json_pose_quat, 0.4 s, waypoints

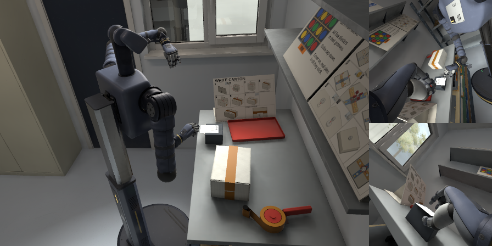R 420 -6 89, 85 0 -53, 53 0 85, 22, tips 15 21 124, 15 72 125, 7 43 74, -10 40 66, -21 39 60. L 466 268 425, -6 -24 -97, 21 95 -25, 0, tips 15 -41 124, 21 -51 126, 4 -50 125, -12 -51 122, -28 -103 103. Base. Camera -417 -1068 1095, 47 67 -57, 78 -62 -8
{"right": {"position": [0.420, -0.006, 0.089], "rotation": [0.343, 0.617, 0.619, 0.343], "gripper": 0.022, "thumb": [0.015, 0.021, 0.124], "index": [0.015, 0.072, 0.125], "middle": [0.007, 0.043, 0.074], "ring": [-0.010, 0.040, 0.066], "little": [-0.021, 0.039, 0.060]}, "left": {"position": [0.466, 0.268, 0.425], "rotation": [0.015, -0.107, -0.986, 0.123], "gripper": 0.000, "thumb": [0.015, -0.041, 0.124], "index": [0.021, -0.051, 0.126], "middle": [0.004, -0.050, 0.125], "ring": [-0.012, -0.051, 0.122], "little": [-0.028, -0.103, 0.103]}, "base": [0.000, 0.000, 0.000]}

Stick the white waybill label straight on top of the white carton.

{"right": {"position": [0.447, -0.006, 0.081], "rotation": [0.340, 0.618, 0.621, 0.342], "index": [0.016, 0.072, 0.125]}, "left": {"position": [0.467, 0.268, 0.424], "thumb": [0.015, -0.044, 0.123], "index": [0.021, -0.048, 0.125], "middle": [0.004, -0.049, 0.125], "little": [-0.028, -0.102, 0.104]}}
